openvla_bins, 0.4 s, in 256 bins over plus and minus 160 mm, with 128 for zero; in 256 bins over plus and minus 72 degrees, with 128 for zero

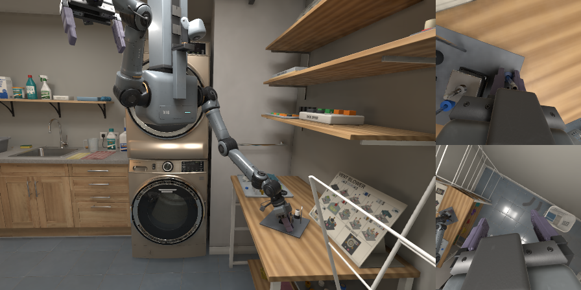R -281 -243 526, 27 95 -13, -72 11 -68, 94. L 352 404 1095, 41 91 -4, -44 16 -89, 20. Base. Camera 1515, 3 -98 -19

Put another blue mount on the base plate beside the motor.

128 128 128 128 128 128 255 128 128 128 128 128 128 91 128 128 128
